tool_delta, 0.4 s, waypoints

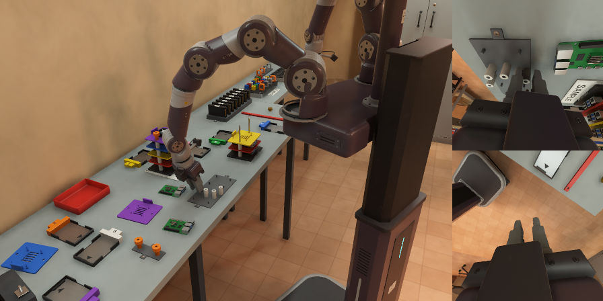R 337 537 1532, 0 100 0, -21 0 98, 21. L -128 725 1101, 22 94 26, -76 1 65, 21. Base. Camera 1604, -2 47 88, 100 4 0

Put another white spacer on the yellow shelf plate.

R500500500 L500500500501501500479 B500500500
